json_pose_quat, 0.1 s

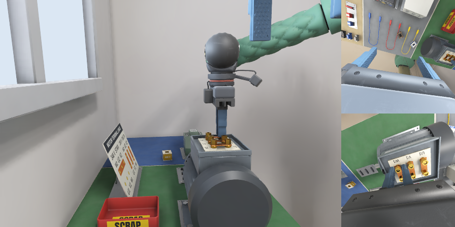R 662 -74 230, 0 0 -100, 14 99 0, 20. L 734 350 432, 0 0 -100, 0 -100 0, 110. Base. Camera 861 558 389, -10 -98 -16, -99 11 -3
{"right": {"position": [0.662, -0.074, 0.230], "rotation": [0.001, 0.071, 0.997, -0.001], "gripper": 0.020}, "left": {"position": [0.734, 0.350, 0.432], "rotation": [0.001, 1.000, 0.000, -0.001], "gripper": 0.110}, "base": [0.000, 0.000, 0.000]}

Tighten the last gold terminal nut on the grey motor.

{"right": {"position": [0.663, -0.074, 0.230], "rotation": [0.001, -0.171, 0.985, -0.002]}, "left": {"rotation": [0.000, 1.000, 0.000, -0.001]}}
